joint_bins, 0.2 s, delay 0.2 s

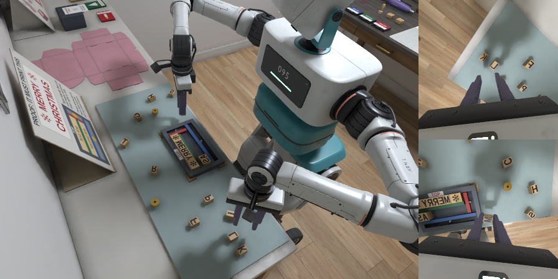R joints 102 57 -99 125 -84 87 -98, 366 -226 876, 0 0 -100, -26 -96 0, 27. L joints 106 60 -105 119 -84 85 -73, 393 257 874, 0 0 -100, 76 -65 0, 40. Torso joints 288. Base. Camera 692 503 1626, -35 -56 -75, -88 47 7

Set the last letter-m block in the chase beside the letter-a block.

126 89 130 110 131 122 228 46 128 128 128 128 128 128 128 81 128 128 128 128
